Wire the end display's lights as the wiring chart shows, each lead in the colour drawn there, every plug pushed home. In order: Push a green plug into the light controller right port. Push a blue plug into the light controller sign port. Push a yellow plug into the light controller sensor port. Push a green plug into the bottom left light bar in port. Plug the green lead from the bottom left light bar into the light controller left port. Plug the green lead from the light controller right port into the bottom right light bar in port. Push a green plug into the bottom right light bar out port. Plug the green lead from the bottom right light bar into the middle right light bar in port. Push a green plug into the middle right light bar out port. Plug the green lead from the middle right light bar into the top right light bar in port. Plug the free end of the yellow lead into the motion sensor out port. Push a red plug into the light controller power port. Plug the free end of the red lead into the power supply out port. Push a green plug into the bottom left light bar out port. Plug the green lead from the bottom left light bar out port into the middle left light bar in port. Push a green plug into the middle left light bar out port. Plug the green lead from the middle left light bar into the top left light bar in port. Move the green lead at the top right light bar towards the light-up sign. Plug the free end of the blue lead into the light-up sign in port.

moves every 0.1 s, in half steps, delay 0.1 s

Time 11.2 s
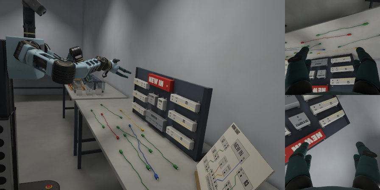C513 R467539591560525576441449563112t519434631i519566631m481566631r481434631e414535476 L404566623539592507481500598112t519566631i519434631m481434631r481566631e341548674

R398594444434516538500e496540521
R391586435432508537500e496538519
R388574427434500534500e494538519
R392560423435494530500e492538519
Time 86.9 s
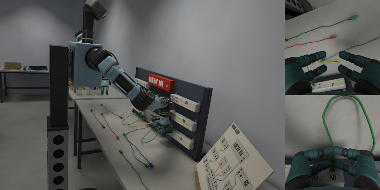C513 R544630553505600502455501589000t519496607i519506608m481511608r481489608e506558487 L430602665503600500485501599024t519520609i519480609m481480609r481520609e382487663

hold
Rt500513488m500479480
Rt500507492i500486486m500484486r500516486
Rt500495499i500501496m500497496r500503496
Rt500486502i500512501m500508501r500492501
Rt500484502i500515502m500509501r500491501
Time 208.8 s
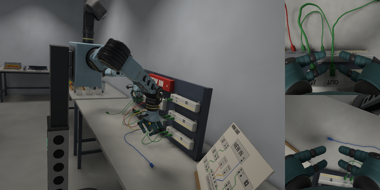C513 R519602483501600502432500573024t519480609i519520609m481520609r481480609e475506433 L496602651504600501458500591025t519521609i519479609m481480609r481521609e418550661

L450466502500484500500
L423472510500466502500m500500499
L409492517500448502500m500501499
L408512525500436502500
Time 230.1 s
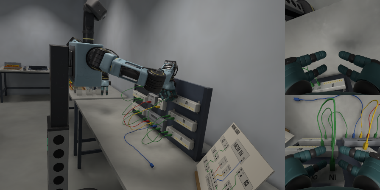C513 R545575553503600502456500590025t519480609i519520609m481521609r481479609e516533482 L429602665502600501485500599024t519520609i519480609m481480609r481520609e365504661

R476466449500512500500
R467472415500526500500
R469498393500542500500
R473528382500552502500
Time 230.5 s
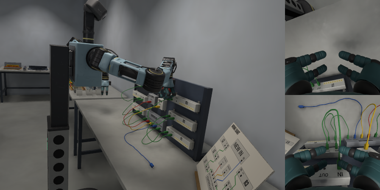C513 R540570543504600502467500594024t519480609i519520609m481520609r481480609e513531471 L429602665502600500485500599024t519520609i519480609m481480609r481520609e365504661

R480552386500560502500
R483566393498564502500
R484572405498566502500
R481578414498566502500
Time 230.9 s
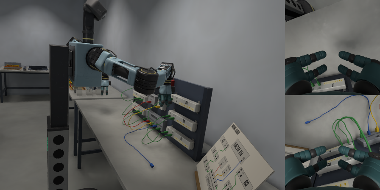C513 R537580525504600500503500600024t519480609i519520609m481520609r481480609e504530455 L429602665502600501485500599024t519520609i519480609m481480609r481520609e365504661

R480582420500568502500
R477586426500568502500
R475590430500568502500
R474594437500568502500
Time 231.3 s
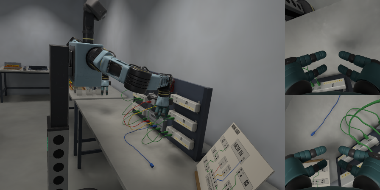C513 R534595512502600499541500591024t519480609i519520609m481520609r481480609e496528446 L429602665502600501485500599024t519520609i519480609m481480609r481520609e365504661

R474596439500566500500
R472600439500566500500
R468602439500564500500
R466604438500562500500
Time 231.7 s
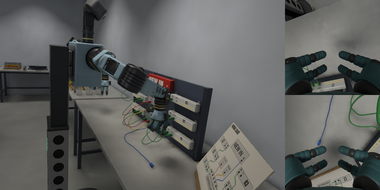C513 R529612502502600498573500569024t519480609i519520609m481520609r481480609e492528442 L430602665502600501485500599024t519520609i519480609m481480609r481520609e365504661

R464608438500558500500
R467608444500550500500
R475592457500536500500
R482570472500520500500
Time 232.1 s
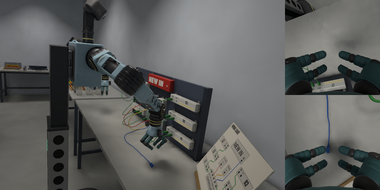C513 R524630493500600498590501544024t519480609i519520609m481520609r481480609e490530442 L429602665502600501485500599024t519520609i519480609m481480609r481520609e365504661

R490540487
hold
hold
hold
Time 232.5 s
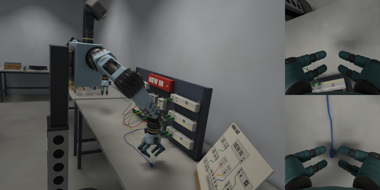C513 R523635491500600498591500540024t519480609i519520609m481520609r481480609e490532442 L430602665502600501485500599024t519520609i519480609m481480609r481520609e365504661

hold
hold
hold
R500500502
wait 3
R498514498500502500500
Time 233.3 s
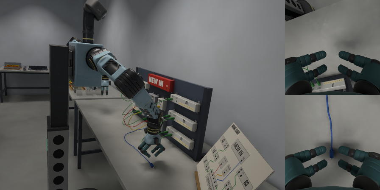C513 R523635491501600498591500541024t519480609i519520609m481520609r481480609e490533442 L430602665502600501485500599024t519520609i519480609m481480609r481520609e365504661

R496530497500504498500
R496544497e510520513
R498548496
R498544498500502500500
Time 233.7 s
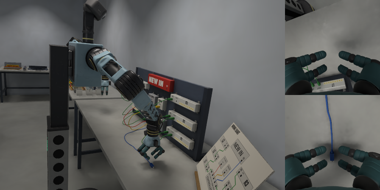C513 R523640491501600498592500539024t519480609i519520609m481520609r481480609e491536444 L430602665502600501485500599024t519520609i519480609m481480609r481520609e365504661

R498536498
R498526498
R498516498
R498510498
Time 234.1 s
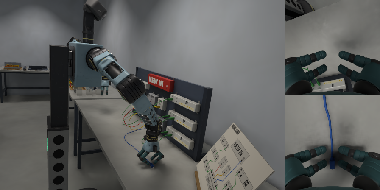C513 R523646491501600498592500538024t519480609i519520609m481520609r481480609e492539446 L430602665502600501485500599024t519520609i519480609m481480609r481520609e365504661

hold
hold
hold
Rt500505500i500495500m500495500r500505500
hold
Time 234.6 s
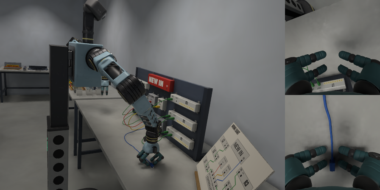C513 R523647491501600498592500538023t519480609i519520609m481520609r481480609e492539446 L429602665502600501485500599024t519520609i519480609m481480609r481520609e365504661

Rm500495500r500505500
Rt500504501i500496501m500495500r500505500
Rt500504501i500496501m500495500r500505500
Rt500504501i500496501m500495500r500505500
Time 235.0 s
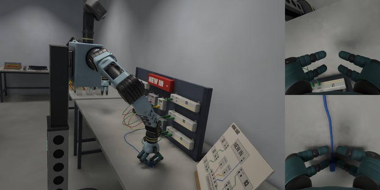C513 R523647491501600498592500538012t519486609i519514609m481514609r481486609e492539446 L429602665502600501485500599024t519520609i519480609m481480609r481520609e365504661

Rt500505500i500495500m500501500r500500499
Rt500505500i500495500m500501499r500499499
Rt500505500i500495500
Rt500505500i500495500
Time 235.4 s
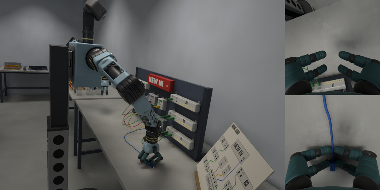C513 R523647491501600498592500538000t519492609i519509609m481514609r481486609e492539446 L429602665502600501485500599024t519520609i519480609m481480609r481520609e365504661

Rt500505500i500495500
Rt500503500i500497500
Rt500506495i500490493m500490494r500510494
Rt500511488i500482483m500481485r500519485
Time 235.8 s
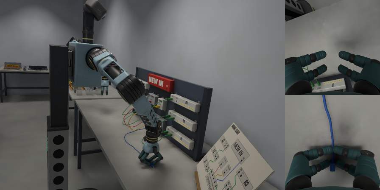C513 R523647491501600498592500538000t519494610i519508610m481514609r481486609e492539446 L429602665502600501485500599024t519520609i519480609m481480609r481520609e365504661

Rt500515484i500477475m500477478r500523478
Rm500479479
R498490500t500514487i500479478m500479480r500521479
R496476500
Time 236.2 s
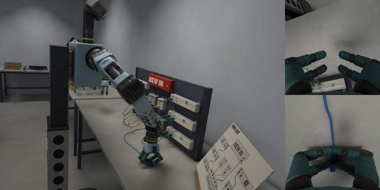C513 R523647491501600498592500538000t519496607i519506608m481511607r481489608e492539446 L430602665502600501485500599024t519520609i519480609m481480609r481520609e365504661

R491452509
R483426522500498500500
R469406544500492500500
R451398564500480500500
